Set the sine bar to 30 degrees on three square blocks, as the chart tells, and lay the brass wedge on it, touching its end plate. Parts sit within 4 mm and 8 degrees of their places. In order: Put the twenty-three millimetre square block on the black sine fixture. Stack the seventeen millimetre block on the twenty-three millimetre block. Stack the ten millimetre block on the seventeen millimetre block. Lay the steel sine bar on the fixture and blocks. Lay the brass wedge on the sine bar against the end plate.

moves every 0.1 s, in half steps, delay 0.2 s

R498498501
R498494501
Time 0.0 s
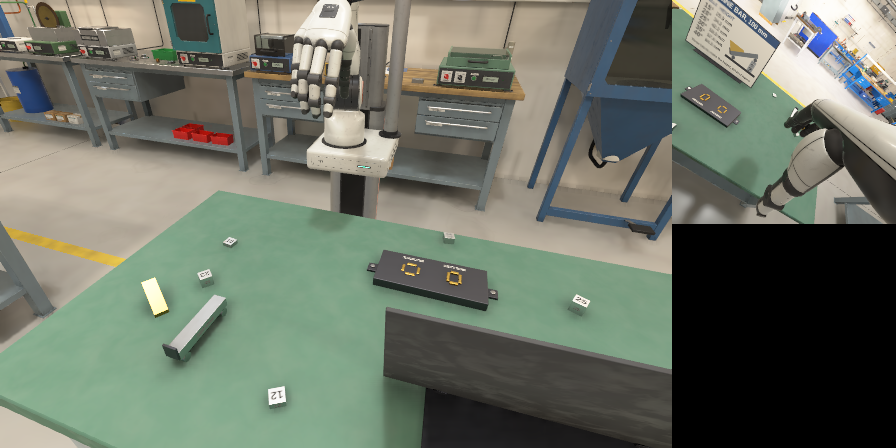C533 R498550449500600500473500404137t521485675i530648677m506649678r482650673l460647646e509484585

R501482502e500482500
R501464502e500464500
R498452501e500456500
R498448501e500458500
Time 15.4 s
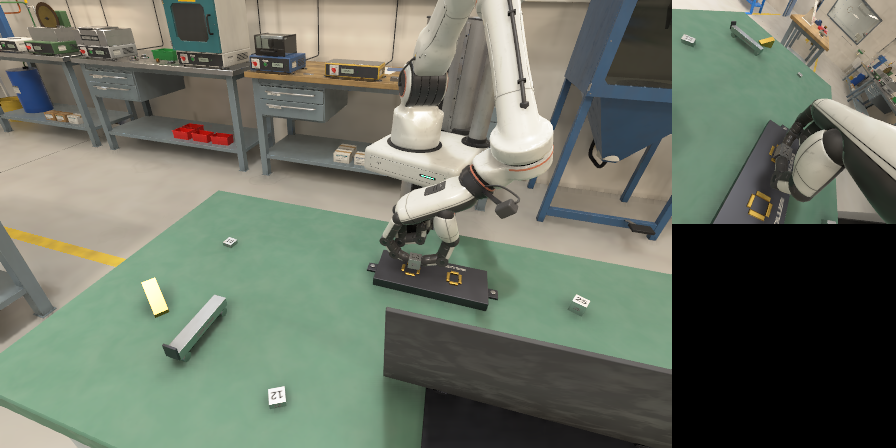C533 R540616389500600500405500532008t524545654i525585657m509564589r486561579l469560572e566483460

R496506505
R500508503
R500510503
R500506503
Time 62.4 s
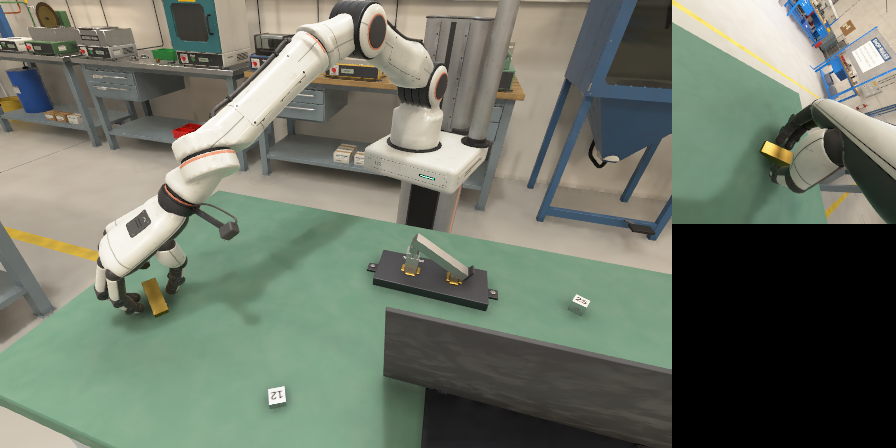C533 R415619369484597521420500440039t521537676i534596678m509597678r486558593l470556584e510516453

Rt500504500i500493500m500495500
Rt500504500i500493500m500495500
Rt500504500i500498499m500495500
Rt500504500m500495500
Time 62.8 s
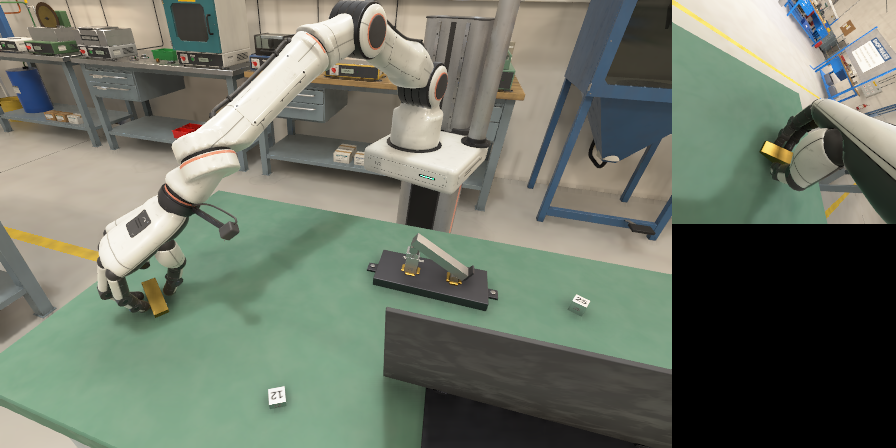C533 R415619369484597521420500440028t522540677i534588679m509591678r486558593l470556584e510516453

Rt500499500m500495500
Rt500504499i499496499m500498499
Rt501514496i498492498m500495497r500500497l501500498
Rt502524493i498488497m499491495r500500496l501500496
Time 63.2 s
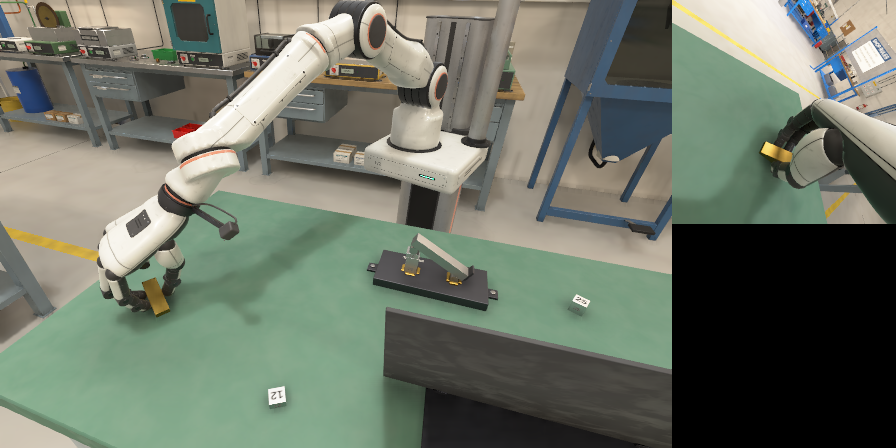C533 R415619369484597521420500440023t522543677i534587678m509587678r486558593l470556584e510516453

R501494502t502526492i498488496m499490495r500500496
R501474502i498488496r500500496l501501496
R504450502i498487496m500489495r500500496l501501496
R514434502498506501500m500489496r500501496
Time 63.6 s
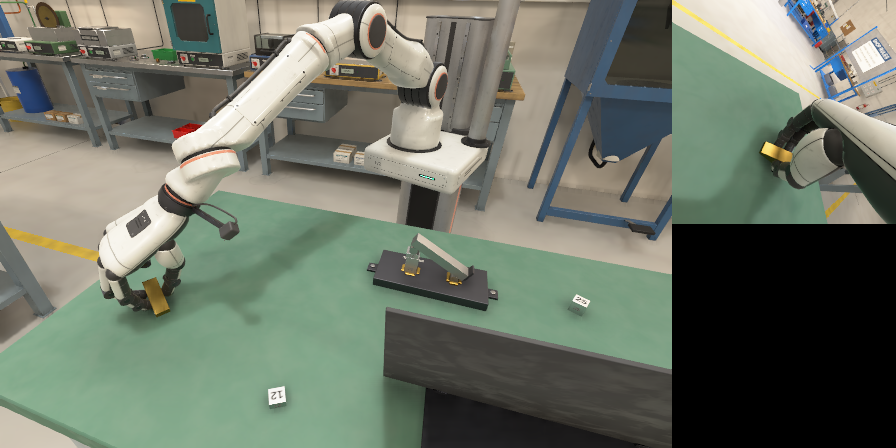C533 R415619369485597521420500440020t521544676i534585678m509586677r486557590l470556581e510515453

R531432505497514500500r500501496l500501497
R551452506496524501500r499501496l500501497
R566470507493532505500
R575484509493536505500r499501496l500501497
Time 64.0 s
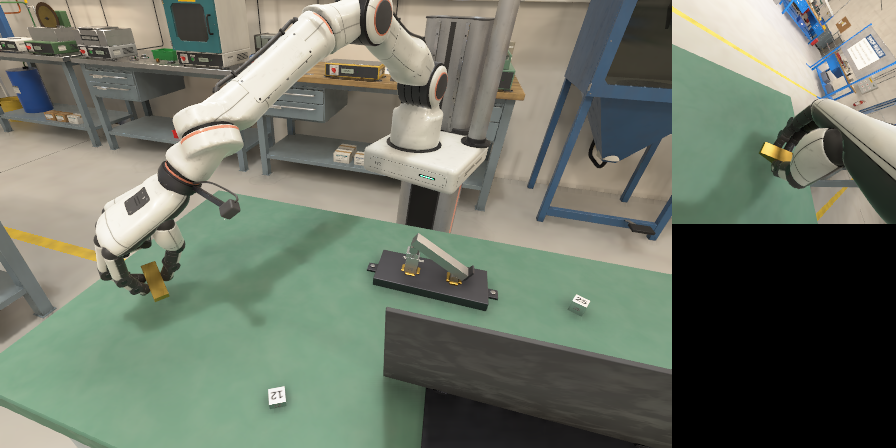C533 R418607369485597520417499444020t521544676i534585678m509586678r486558585l470557577e513508455

R576482510492538503500
R576482510494536502500
R576482510494536502500r500502499l500501499
R575482509494536502500
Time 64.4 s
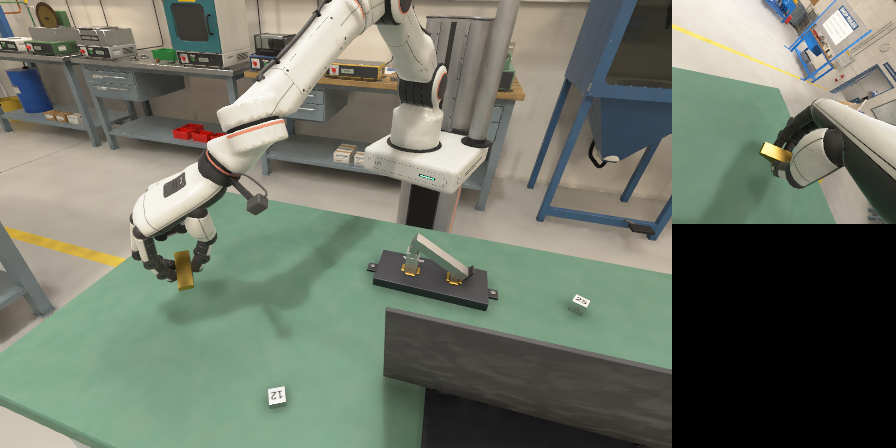C533 R433603370487598517406493468020t521544676i534584678m509586678r486559581l469559573e523499455

R575482509496536501500
R573484510496536501500
R576484510494538502500
R577484512494536502500
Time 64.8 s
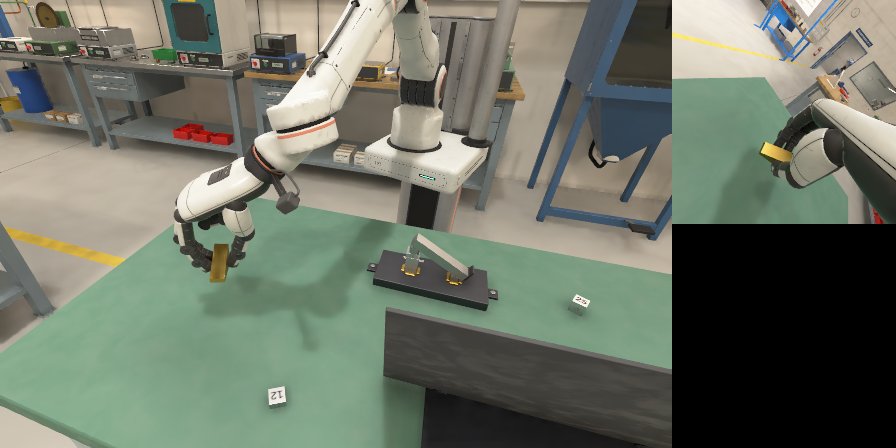C533 R450599372489598514401490495020t521544676i534584678m509586678r486560580l469560572e531495454

R576484510494536502500
R573484510493536500500
R576482510493536500500
R574482511496536501500
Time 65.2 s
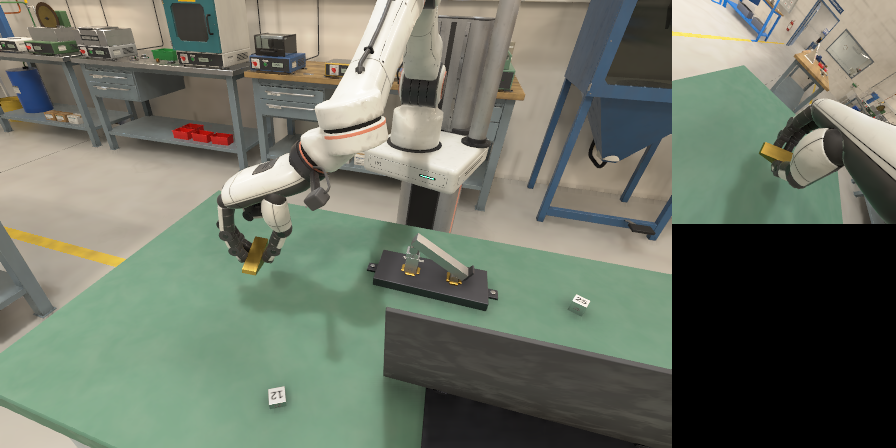C533 R466596373490599510403488523020t521544676i534584678m509586678r486560580l469560572e539493453

R576484510494536499500
R576486510493536500500
R573484510494536502500
R573482510493536500500
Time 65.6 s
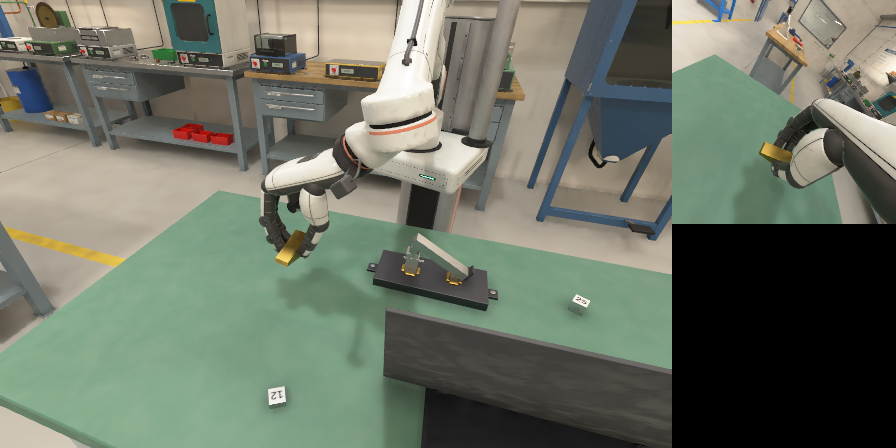C533 R483593375491599506413489549020t521544676i534584678m509586678r486560580l469560572e545493452

R576484510493538500500
R574484511493536500500
R577484512493536500500
R577484512493536500500
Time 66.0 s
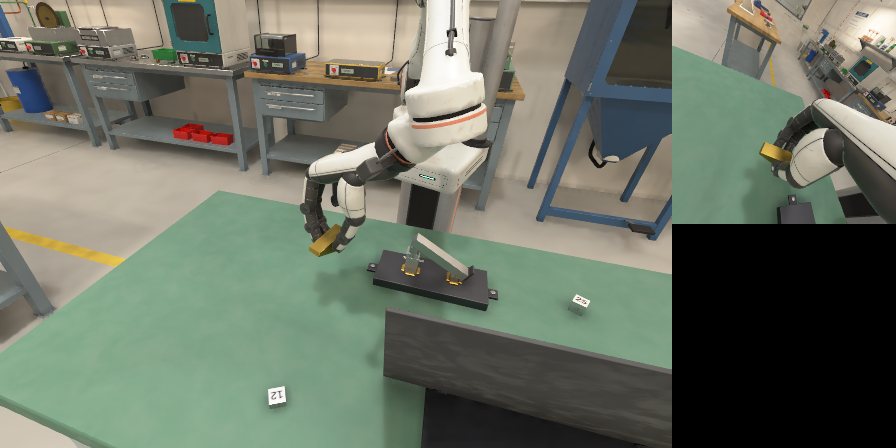C533 R499590376489599502430491571020t521544676i534584678m509586678r486560580l469560572e550493450

R574484511493536500500
R573486510494536502500
R574486511494536502500
R579490511494538502500
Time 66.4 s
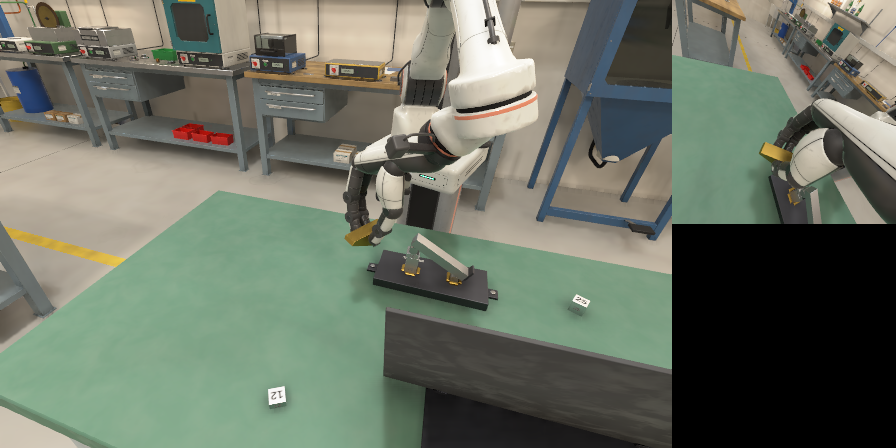C533 R515587378488599499452495588020t521544676i534584678m509586678r486560580l469560572e555493450

R576494510494538502500t504524492r500501499
R576500510495536503500
R573504510498536504500
R576508508498536504500
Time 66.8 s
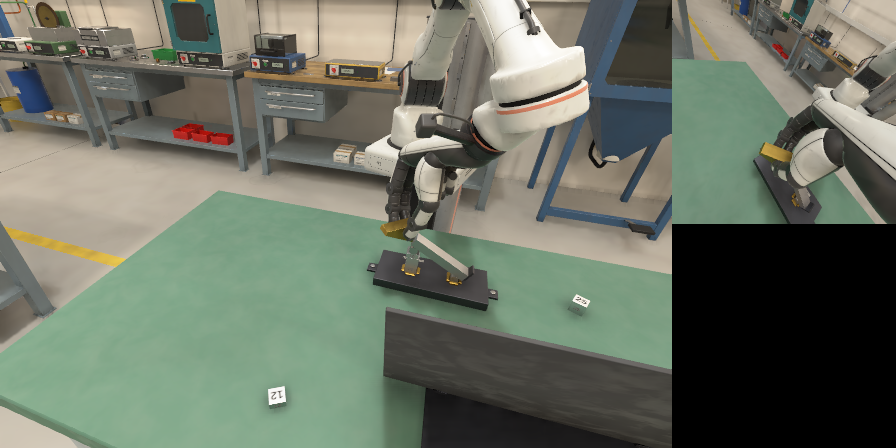C533 R532585379484599498479499598020t521544676i534584678m509586678r486561580l469560572e559493449

R575512509498536504500
R575512509499536506500
R572518508501536504500
R563534507500532503500
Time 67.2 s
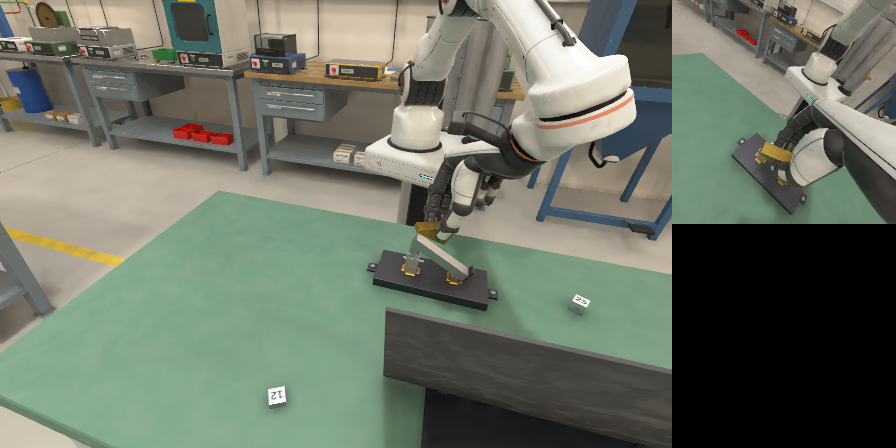C533 R548587381478598501506500600019t522545676i534585678m509586678r486561579l469560572e563497446

R552550508500526503500
R529550506500514500500
R510540503499504498500
R500522503
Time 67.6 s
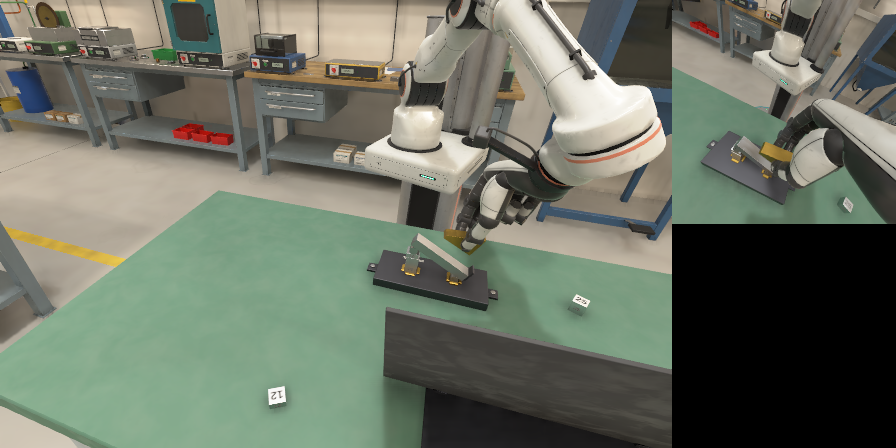C533 R562595382474596508530500595019t522545676i534585678m509586678r486561579l469560572e567502442

hold
hold
hold
hold
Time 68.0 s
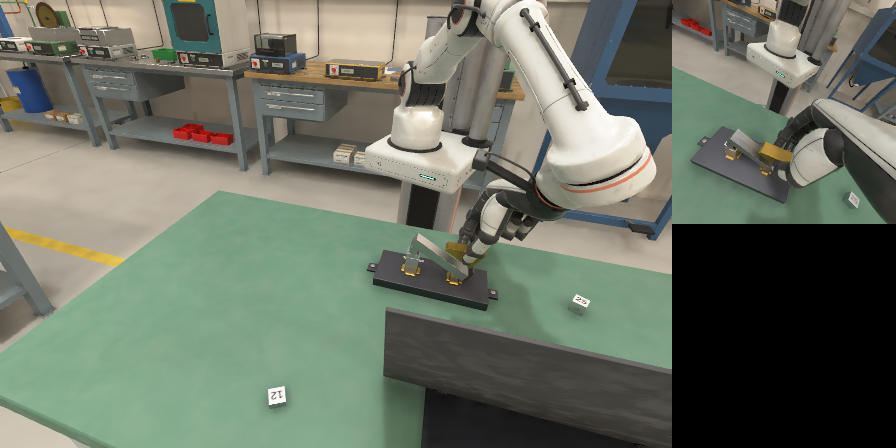C533 R563601382475596508532500595019t522545676i534585678m509586678r486561579l469560572e567504441

hold
hold
R499496506
hold
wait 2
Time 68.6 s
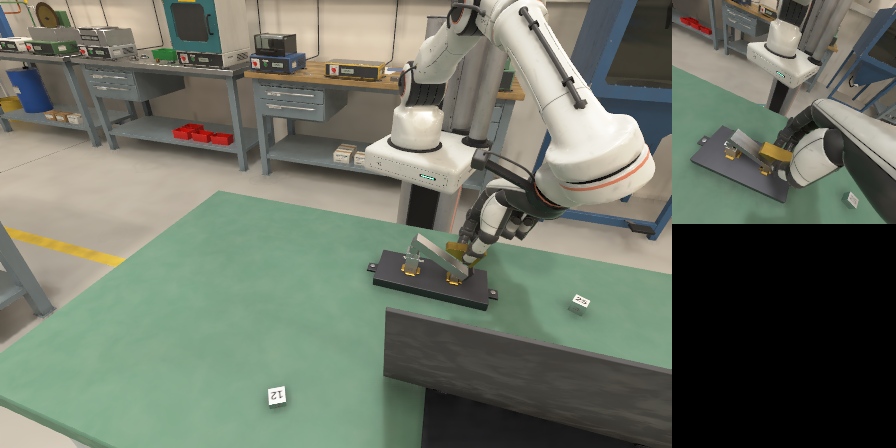C533 R563601382475597508532501595019t522545676i534585678m509586678r486561579l469560572e567504441

R498498501501502502500
R498502497501504502500
R498504494502504503500
R499506496
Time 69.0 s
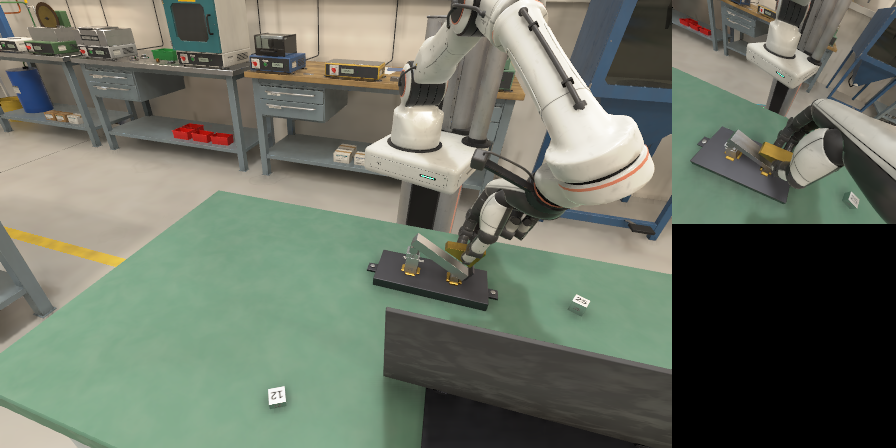C533 R563601382475596509533500594019t522545676i534585678m509586678r486561579l469560572e567504441

R500508500
R500506503500500500500
R500504503
R500504503
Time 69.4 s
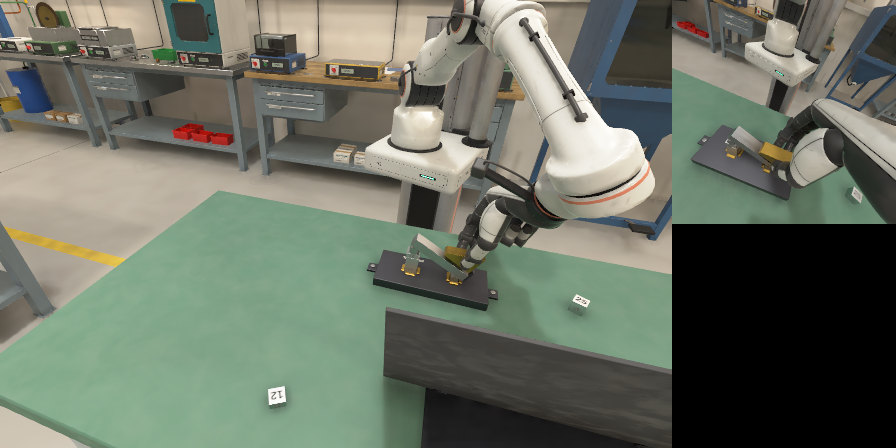C533 R563604381474596510534499594019t522545676i534585678m509586678r486561579l469560572e567507439

R500504503
R500502503
R500502503
R500504503
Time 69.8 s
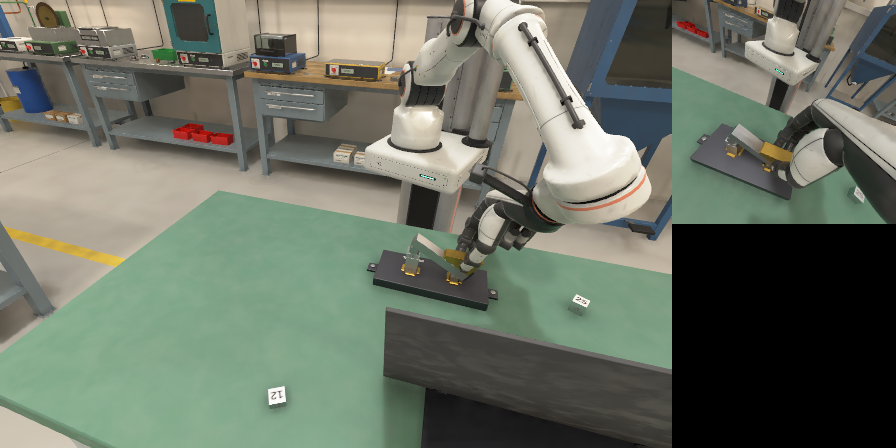C533 R563605381474596510534499594019t522545676i534585678m509586678r486561579l469560572e567508438

R500496503
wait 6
Rt503522493m499490495
R498498504t501511497i499494498m499495498
Rt500499500i500501500m500500501
Rm500501500
R500498503t500499500i500502500m500502500
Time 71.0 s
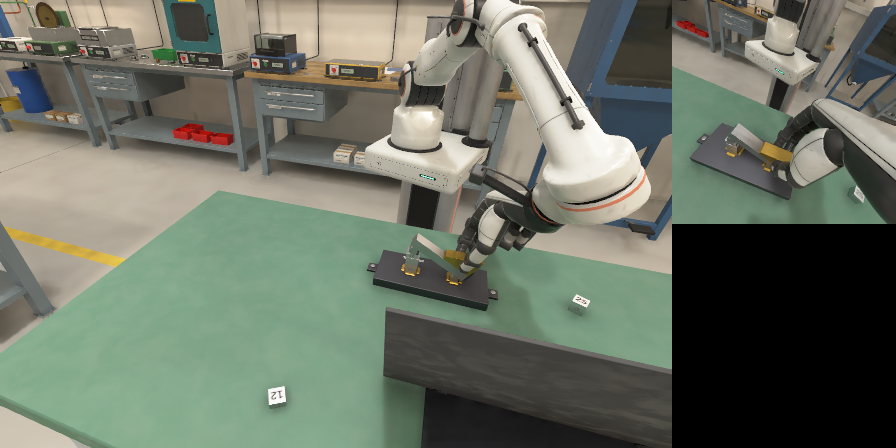C533 R563605381474596510534499594020t522544676i534585678m509586678r486561579l469560572e567508438

Rt500499500i500502500m500502499
Rt500497500i500503500m500503500
Rt500491500i500510500m500509500r500499502l500499502
Rt500493500r500497509l501497507
Rt500497500r500498507l501498505
Rt500502500i499500500m500501500l501498508
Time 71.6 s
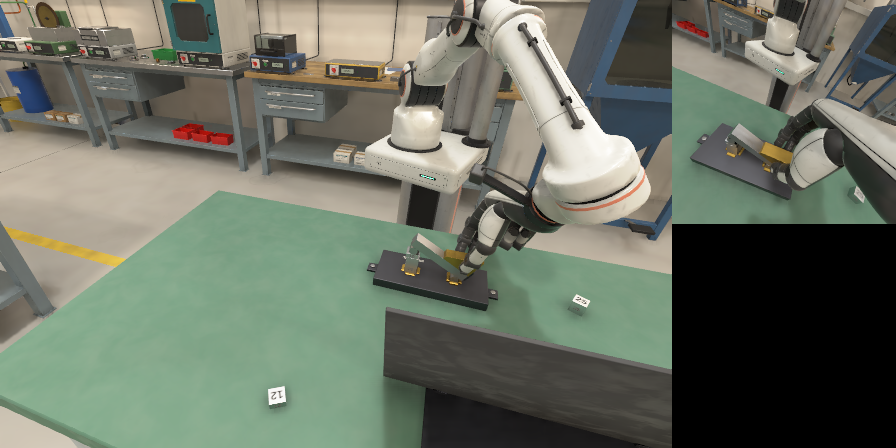C533 R563605381474596510534499594031t521539677i534590678m509591678r486561580l469560572e567508438

R502488503t500497500i500504500m500505500r500497505l501499506
R504472502r500497505
R506458501
R506454501i500502500r500501502l500499502
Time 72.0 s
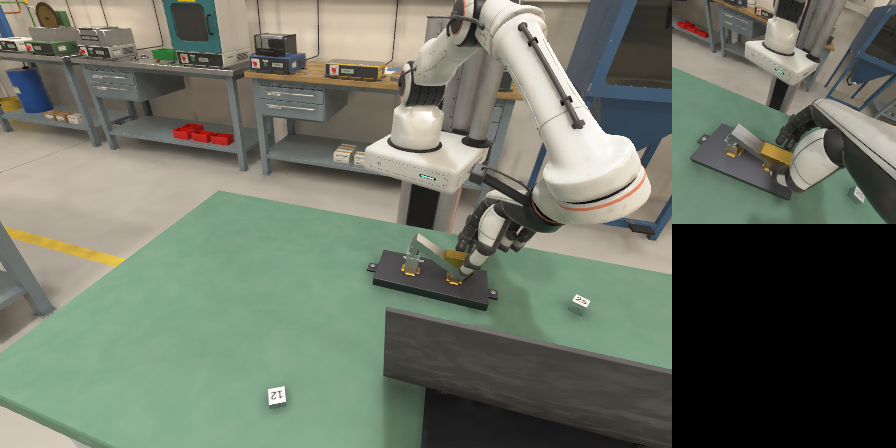C533 R563605381474596510534499594040t521536677i534597678m509597678r486558588l469556581e567508438

R510452498r500501502
R517452496
R519460496
R518468497r500501501
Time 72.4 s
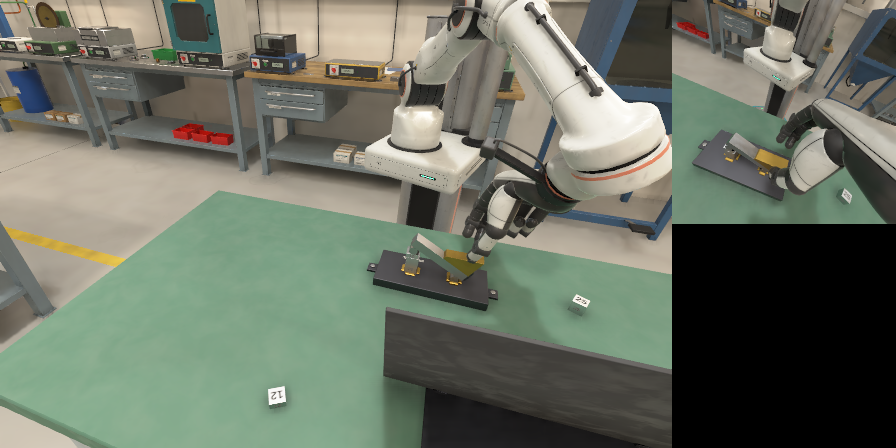C533 R565595380474596510534500594048t521532677i534601678m509601678r486556592l469555585e567505440

R512480499
hold
hold
hold
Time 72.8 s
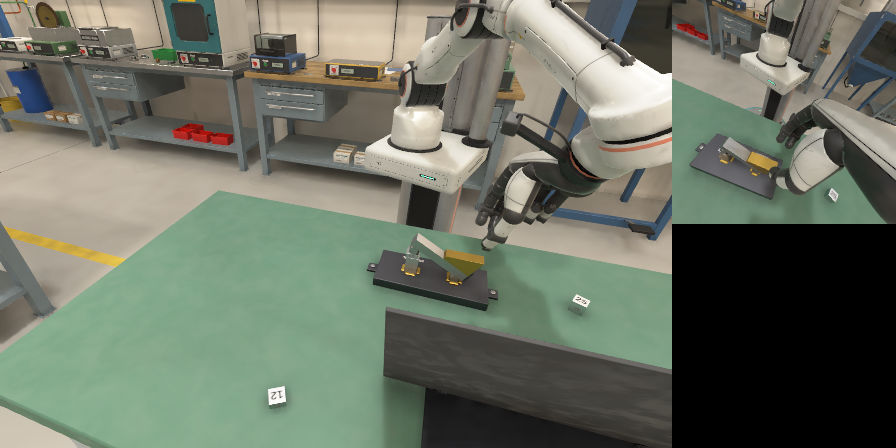C533 R568588379474596510534499594048t521532677i534601678m509601678r486557594l469555585e569505440

hold
hold
hold
hold
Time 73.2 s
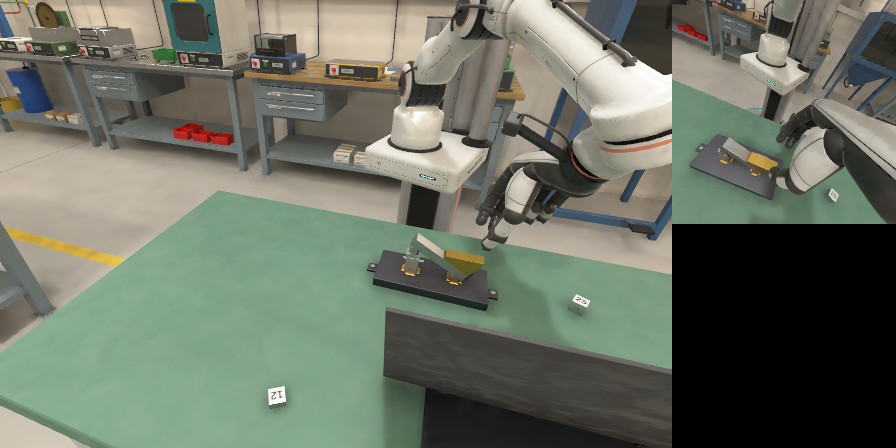C533 R568588379474596510534499594048t521532677i534601678m509601678r486557594l469555585e569505440

hold
hold
hold
hold
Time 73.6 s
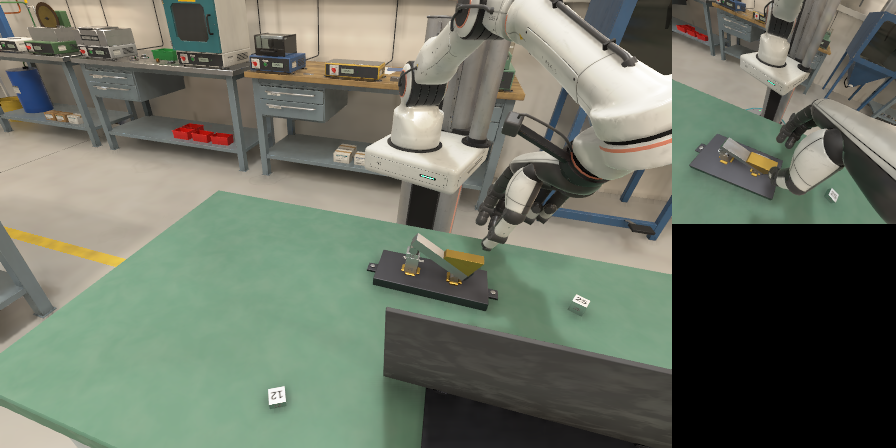C533 R568588379474596510534499594048t521532677i534601678m509601678r486557594l469555585e569505440

hold
